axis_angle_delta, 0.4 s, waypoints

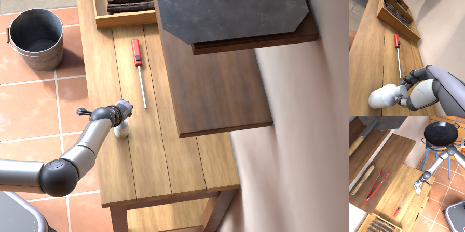R 522 -321 120, 1 0 -100, 100 4 1, 17, tips 13 23 104, 20 53 105, 5 54 105, -8 36 47. Camera -60 -825 1789, 37 20 -91, 58 -81 6

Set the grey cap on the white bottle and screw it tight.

position: 0.0 0.0 -1.5; rotation: 0.73 0.53 -0.44 0.1; gripper: 0.2; thumb: 0.1 0.9 -0.3; index: -0.2 -0.5 -0.1; middle: 0.0 -0.4 -0.2; ring: 0.0 0.0 0.0
